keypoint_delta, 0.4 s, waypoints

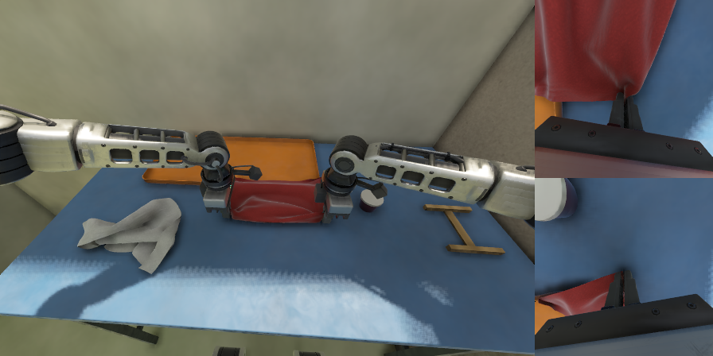R 157 453 304, 0 100 0, -6 0 -100, 4. L -110 453 320, 0 100 0, -6 0 -100, 4. Base. Camera 466, 0 71 71, 100 0 0

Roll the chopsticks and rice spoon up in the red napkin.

R499479490501501504501501495 L500480489499500496499500505 B500500500
